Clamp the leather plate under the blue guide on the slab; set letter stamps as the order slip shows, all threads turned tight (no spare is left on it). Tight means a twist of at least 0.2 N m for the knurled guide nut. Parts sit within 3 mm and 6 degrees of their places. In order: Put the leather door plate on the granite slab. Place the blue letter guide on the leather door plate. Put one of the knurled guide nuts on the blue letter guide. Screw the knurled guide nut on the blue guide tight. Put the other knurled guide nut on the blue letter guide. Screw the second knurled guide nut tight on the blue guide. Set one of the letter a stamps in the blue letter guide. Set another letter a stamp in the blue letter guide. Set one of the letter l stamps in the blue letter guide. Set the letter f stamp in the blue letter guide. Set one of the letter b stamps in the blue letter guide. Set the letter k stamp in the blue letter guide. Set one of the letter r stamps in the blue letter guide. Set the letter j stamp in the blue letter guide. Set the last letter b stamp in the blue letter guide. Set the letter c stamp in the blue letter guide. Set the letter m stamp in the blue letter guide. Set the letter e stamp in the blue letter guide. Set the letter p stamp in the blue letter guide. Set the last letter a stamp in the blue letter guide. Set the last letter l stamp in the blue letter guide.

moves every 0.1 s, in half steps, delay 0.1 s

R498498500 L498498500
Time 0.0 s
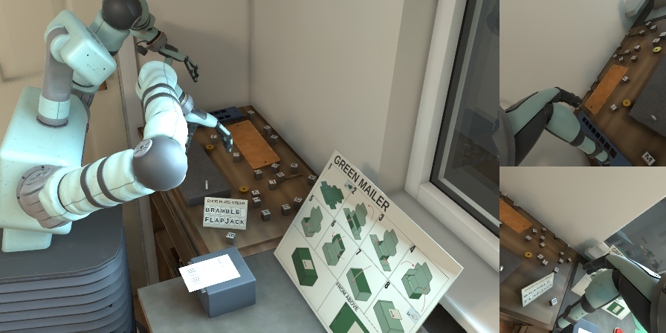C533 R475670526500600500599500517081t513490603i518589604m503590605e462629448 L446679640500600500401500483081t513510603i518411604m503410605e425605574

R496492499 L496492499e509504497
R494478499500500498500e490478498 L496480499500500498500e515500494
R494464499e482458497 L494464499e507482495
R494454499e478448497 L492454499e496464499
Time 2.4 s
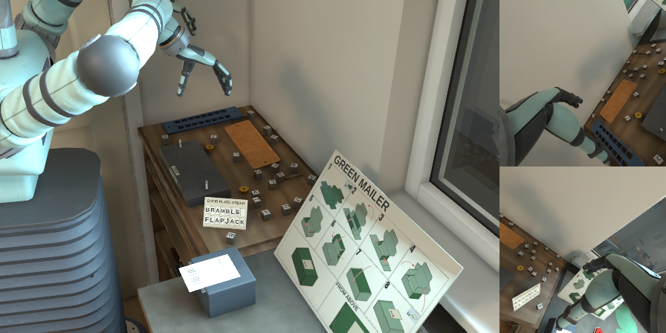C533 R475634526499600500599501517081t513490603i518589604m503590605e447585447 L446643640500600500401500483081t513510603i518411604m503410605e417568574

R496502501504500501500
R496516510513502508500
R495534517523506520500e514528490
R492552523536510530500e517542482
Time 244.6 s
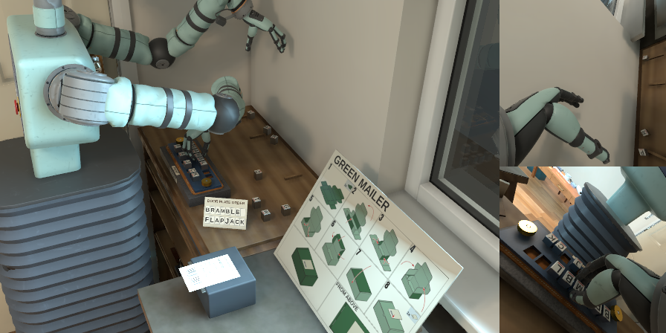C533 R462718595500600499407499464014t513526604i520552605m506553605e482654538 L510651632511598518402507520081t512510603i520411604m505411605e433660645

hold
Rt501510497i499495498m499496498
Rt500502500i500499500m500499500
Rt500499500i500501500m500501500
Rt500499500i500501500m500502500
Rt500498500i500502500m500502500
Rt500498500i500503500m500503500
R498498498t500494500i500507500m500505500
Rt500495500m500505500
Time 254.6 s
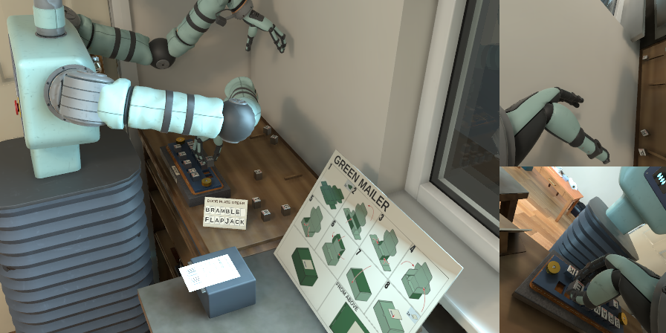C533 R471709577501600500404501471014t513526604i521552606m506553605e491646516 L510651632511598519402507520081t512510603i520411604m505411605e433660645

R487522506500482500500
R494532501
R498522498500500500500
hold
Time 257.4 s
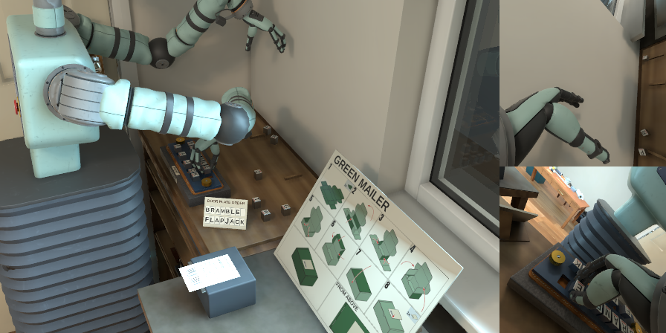C533 R469718579498600497406497465014t513525604i521551605m505552604e488652523 L510651632511598519402507520081t512510603i520411604m505411605e433660645

Rt500499500i500501500m500501500
Rt500499500m500501500
Rt500498500i500502500m500502500
Rt500498500i500502500m500503500
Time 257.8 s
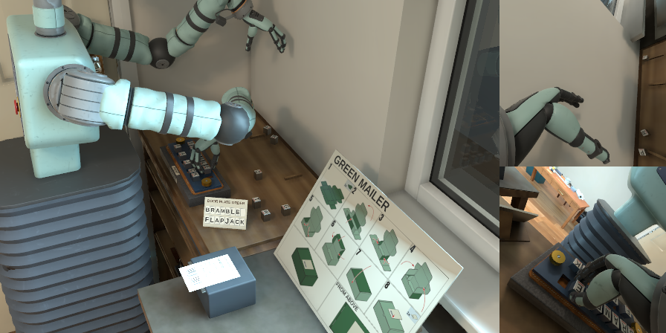C533 R469718579498600497406497465017t512523604i521553606m505553604e488652523 L510651632511598519402507520081t512510603i520411604m505411605e433660645

Rt500494500i500507500m500507501
Rt500495500i500507500m500510501
Rt500497500m500511501
Rm500511501
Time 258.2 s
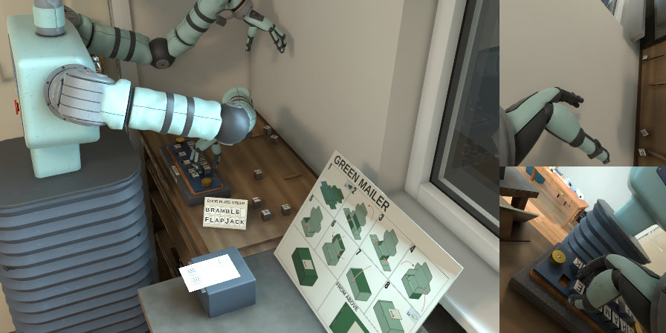C533 R470718579498600497406497466026t512518604i521559606m505556604e488652523 L511652632511598518402507520081t512510603i520411604m505411605e433660645

Rm500511502
Rm500511502
R492496499m500511502
R492478499m500512502
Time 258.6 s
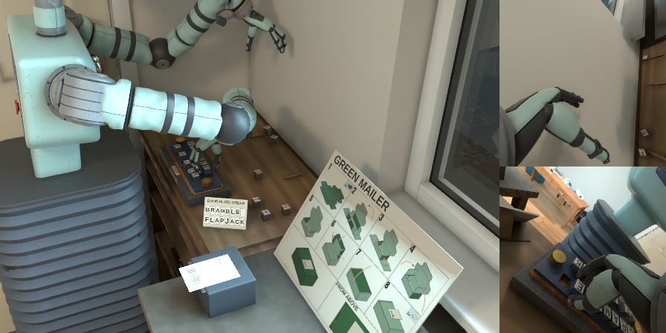C533 R470718579498600497406497466029t512518604i521561606m505558604e488652523 L511652632511598518402507520081t512510603i520411604m505411605e433660645

R492458499
R496448497m500504501
R498450498m500494500
R500468500m500492499
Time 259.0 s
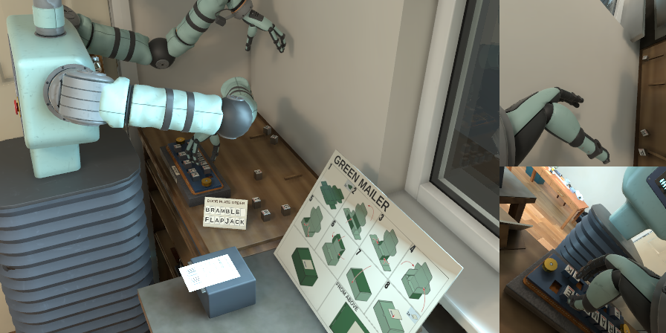C533 R469709579498600497406498465034t512518604i521561606m505569606e490647522 L510651632511598519402507520081t512510603i520411604m505411605e433660645

R500488500
hold
hold
Rm500499500 B500500499
B498498491
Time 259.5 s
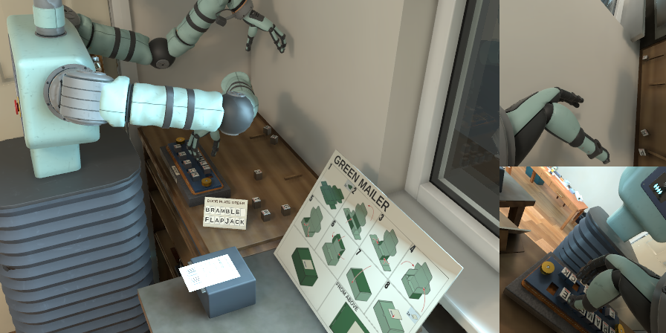C533 R469707579498600497406497465030t512518604i521561606m505561605e490645522 L511652632511598519402507520081t512510603i520411604m505411605e433660645

B495495476
B492491460
R497496491502500500500 B489489447
B487487439
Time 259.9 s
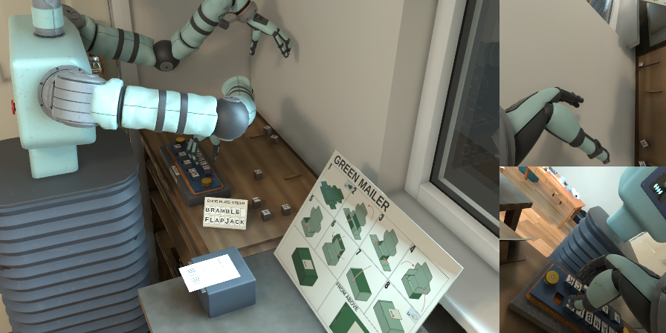C533 R470707571498600497404497472030t512518604i521561606m505561605e487645511 L514652622512598517404507527081t512510603i520411604m505411605e438660639

B486486434
B486486434
B488488439
B490489449
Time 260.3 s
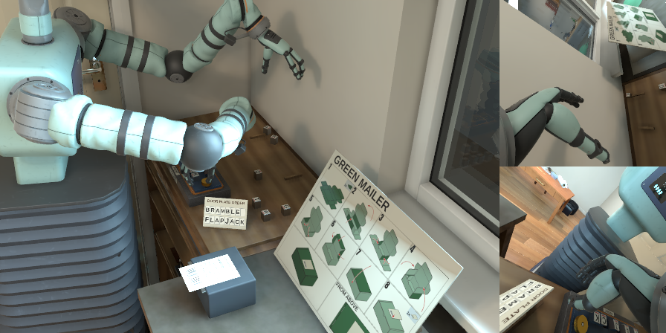C533 R467707544497600498400497491030t512518604i521561606m505561605e473645484 L521651585516598515411507545081t512510603i520411604m505411605e450660618

B492492463
B495496479
B499495493
B500485500
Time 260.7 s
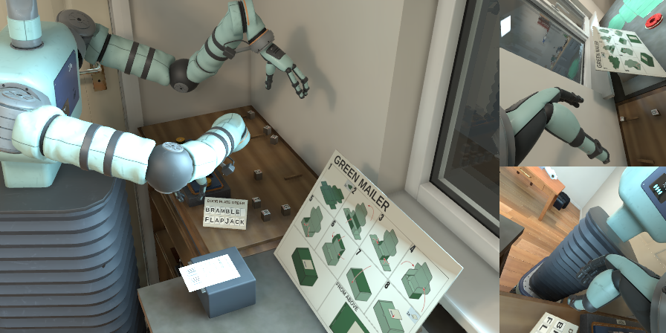C533 R464707529497600499400497503030t512518604i521561606m505561605e462645469 L522651563517598513417507555081t512510603i520411604m505411605e455660605

B500471502
B499458501
B499449501
B499448500
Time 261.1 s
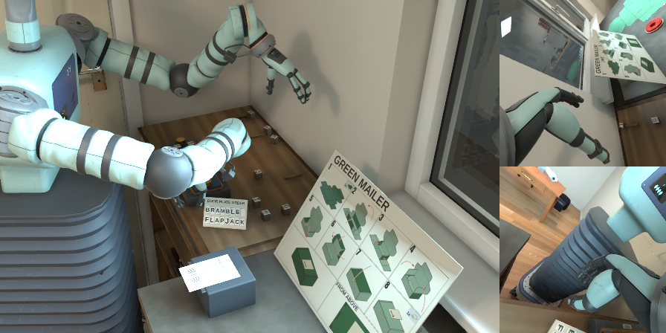C533 R464707520497600498400497503030t512518604i521561606m505561605e462645457 L522652555517598512417508555081t512510603i520411604m505411605e455660593

B499454500
B499466500
B499483501
hold
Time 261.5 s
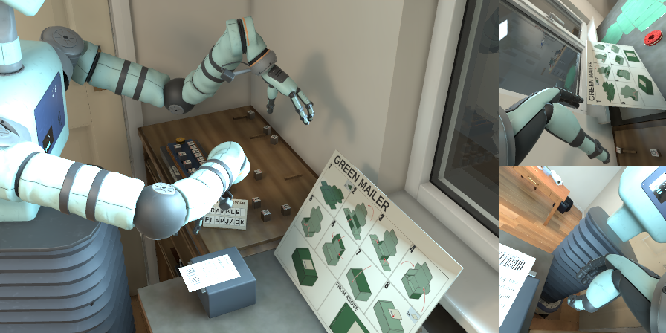C533 R464707497497600499400497503030t512518604i521561606m505561605e462645438 L522651531517597514417507555081t512510603i520411604m505411605e455660574

hold
hold
hold
hold
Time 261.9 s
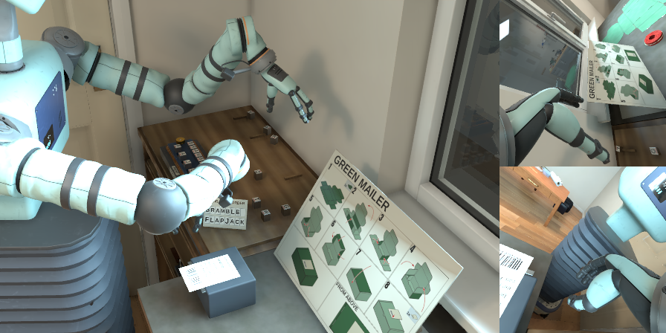C533 R464707499497600498400497503030t512518604i521561606m505561605e462645437 L522652534517598512417508555081t512510603i520411604m505411605e455660573

R499498494
hold
hold
hold
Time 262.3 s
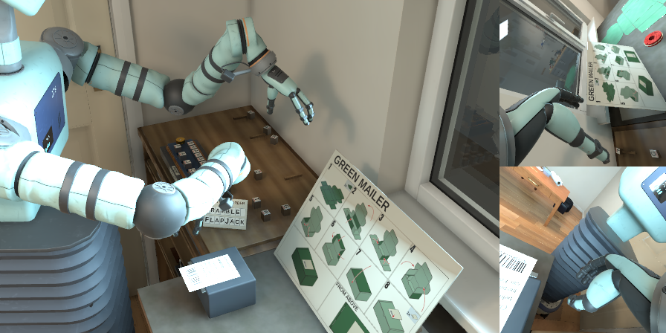C533 R464707497497600499400497503030t512518604i521561606m505561605e462645437 L522651532517598513417507555081t512510603i520411604m505411605e455660573

L497498504t500498501i500501500
L496506515t500490501i500506501m500506500
L494518536502502500500t500489501i500511501m500511500
L494534564t500489501i500513501m500512500
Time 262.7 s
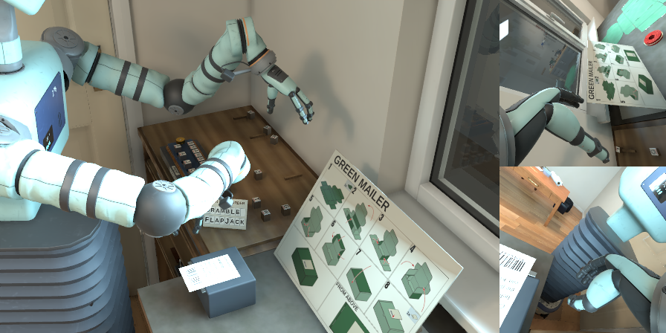C533 R464707498497600498400497503030t512518604i521561606m505561605e462645437 L522652534517598513417507555081t512508604i520414605m505412605e454661574

L492548588504502499500t500491500i500511500m500512500
L491554598504504499500i500510500m500512500
L490554600504504501500i500510500m500512500
L490554600504504501500t500499498i500511500m500512500e457536552
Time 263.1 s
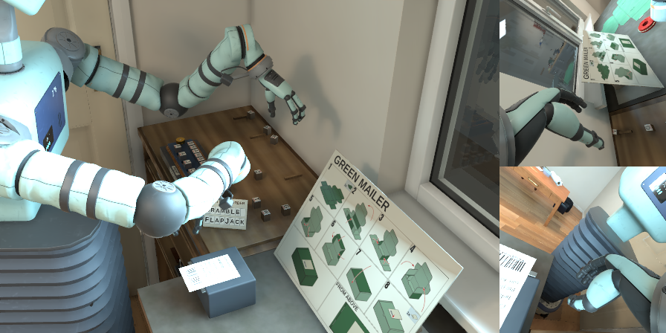C533 R464707498497600498400497503030t512518604i521561606m505561605e462645437 L521663551518597515418506557054t513494606i520429606m505428605e448669586

L491556598504502499500t500493500i500505500m500505500
L491556598504502499500t500489500i500504500m500504500
L492554600506504501500t500499500i500503499
L492556600504504501500t501495499i500506499m500505499
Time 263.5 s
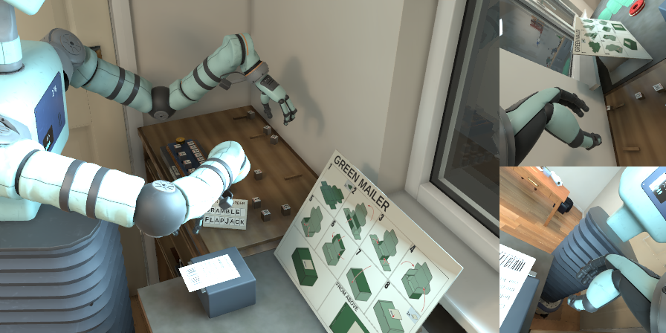C533 R464707498497600498400497503030t512518604i521561606m505561605e462645437 L519675573519597517420505560039t512489605i520437606m505437606e437677598

L491556598504502499500t500497500i500501500m500501500e461520530
L491556596504502499500t500495500e464516525
L491554596504504499500t500497500i500499500m500501500e470508526
L491554598506504499500t500498500i500499500m500499500e474504524
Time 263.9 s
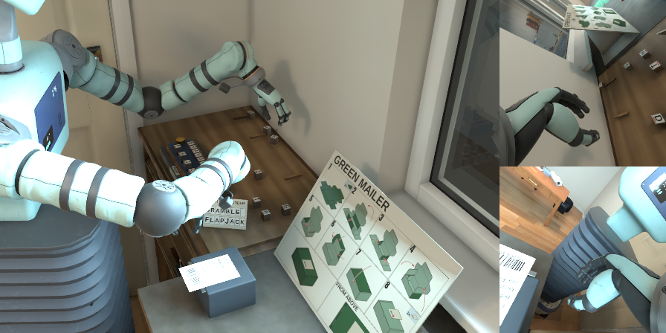C533 R464707498497600498400497503030t512518604i521561606m505561605e462645437 L517689596520596519422504562032t513484605i520441605m505440605e428681606

L491556598506504499500
L491554596
L491554596504502499500
L491554598506504499500
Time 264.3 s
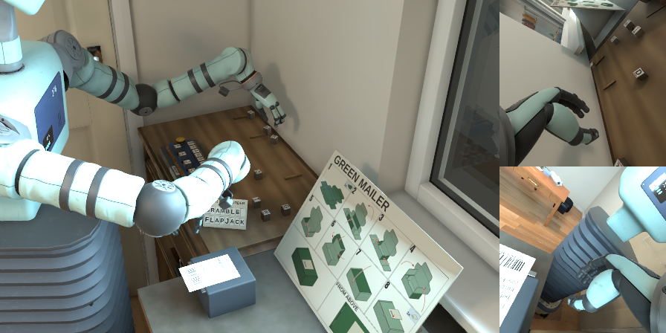C533 R464707498497600498400497503030t512518604i521561606m505561605e462645437 L515702618521596521423503564030t513483605i520440605m505439605e422681611

L491552598506504499500
L491552594506502499500
L494548588506502499500
L495538568504502499500
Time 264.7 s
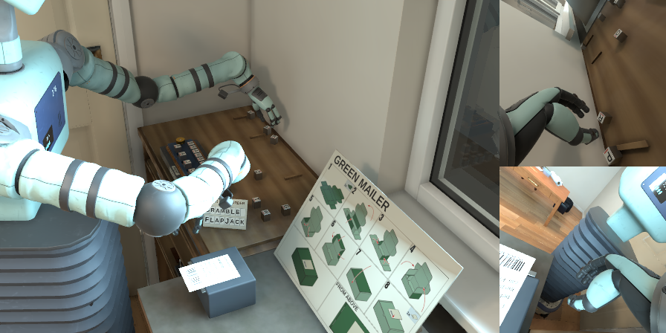C533 R464707498497600498400497503030t512518604i521561606m505561605e462645437 L514715640522595523425501566030t513482605i520440605m505439605e423676615

L495522544504502499500
L497508518
L497498504
hold
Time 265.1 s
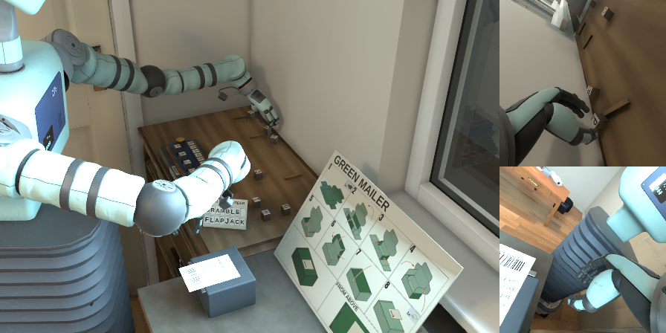C533 R464707498497600498400497503030t512518604i521561606m505561605e462645437 L513721651523594525426500568030t513482605i520440605m505439605e428669617

hold
hold
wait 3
L497494495
L497492495
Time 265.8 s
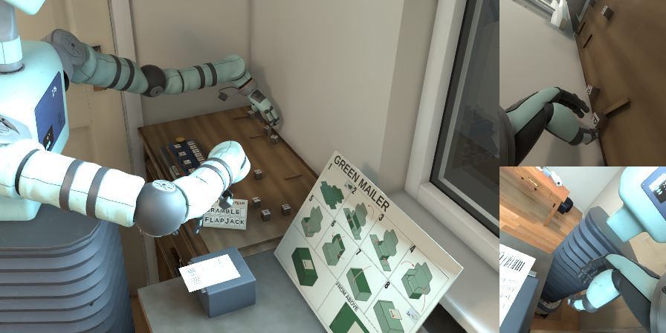C533 R464707498497600498400497503030t512518604i521561606m505561605e462645437 L513721651523594525426500567030t513482605i520440605m505439605e429669617

hold
hold
hold
L497504493500498500500
L498514490500496500500
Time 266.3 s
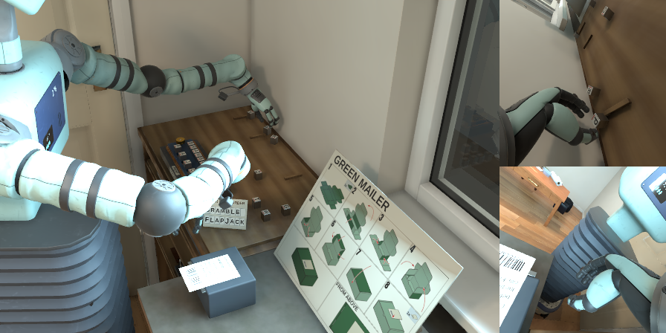C533 R464707498497600498400497503030t512518604i521561606m505561605e462645437 L513721651523594525426500567030t513482605i520440605m505439605e428670617

L497520491
L497520495
L497510495
hold
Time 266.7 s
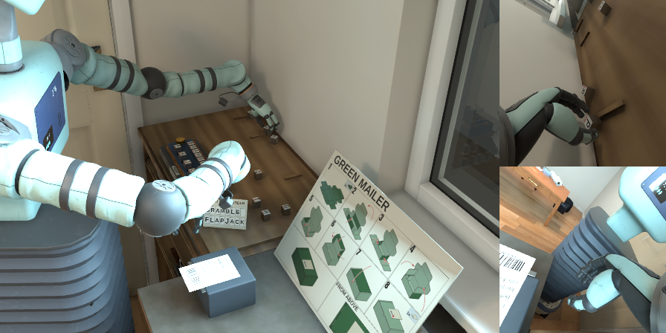C533 R464707498497600498400497503030t512518604i521561606m505561605e462645437 L513726650522594526425500566030t513482605i520440605m505439605e429670616

hold
L496494497
Lt500497500i500503500m500503500
Lt500495500i500505500m500505500
Lt500495500i500505500m500505500
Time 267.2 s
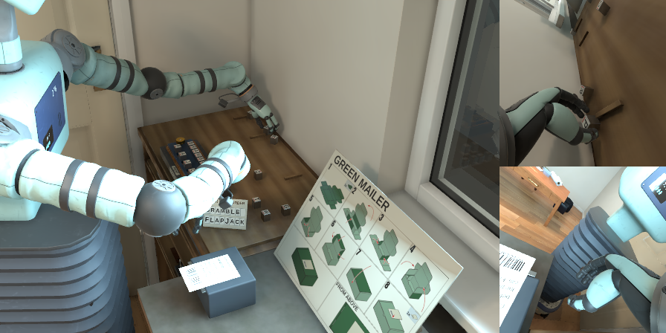C533 R464707498497600498400497503030t512518604i521561606m505561605e462645437 L513726650522594526425500566028t513481605i520441605m505441605e429670615

Lt500495500i500506500m500505500
Lt500496500i500506500m500505500
Lt500496500i500506500m500505500
Lt500501500i500501500m500505500
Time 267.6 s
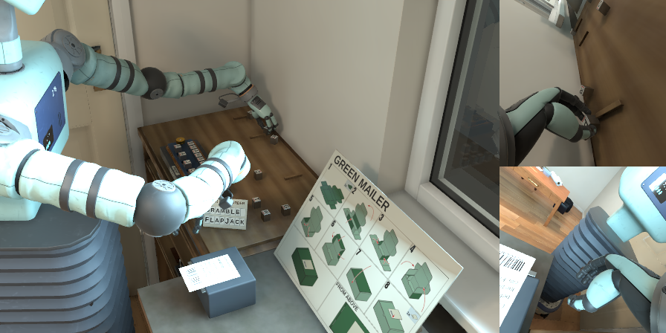C533 R464707498497600498400497503030t512518604i521561606m505561605e462645437 L513726650522594526425500566017t513477605i520447606m505447606e429670615

Lt500496499i499503499m500501499
Lt501489497i499505498m500503498
Lt501482495i499508498m500505497
Lt502482494i499508497m500507497
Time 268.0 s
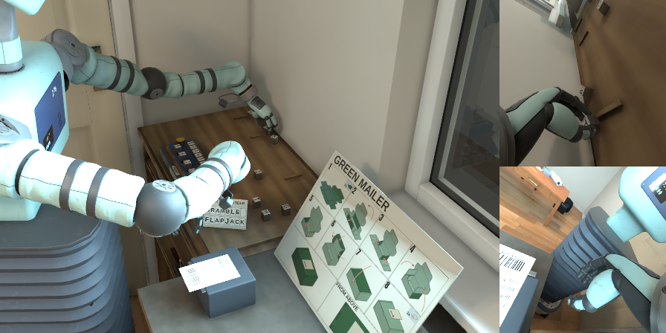C533 R464707498497600498400497503030t512518604i521561606m505561605e462645437 L513726650522594526425500566015t513476605i520449605m505448605e429670615

Li498509497m500508497
hold
hold
L497476495
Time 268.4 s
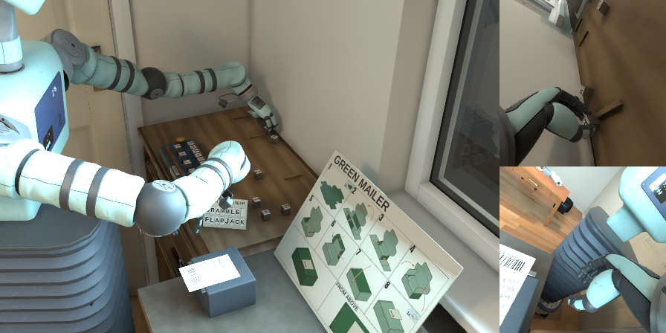C533 R464707498497600498400497503030t512518604i521561606m505561605e462645437 L513726650522594526425500566014t513475604i520449606m506448605e429670615

L491460493500504498500
L473462478500520500500
L458470461500538500500
L438474442498556500500
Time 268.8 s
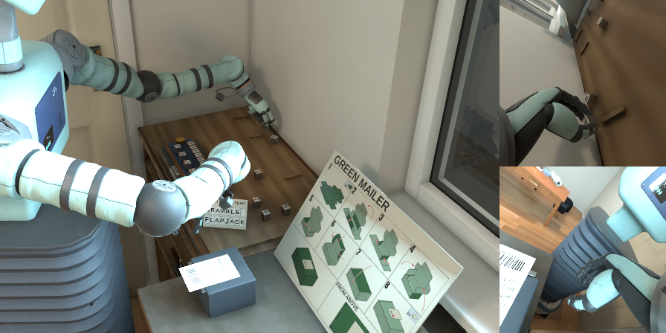C533 R464707498497600498400497503030t512518604i521561606m505561605e462645437 L510720647525594524432500574014t513475604i520449606m506448605e425673617

L424476429498568500500
L421476425500574500500
L421476425500576500500
L419476422498578502500
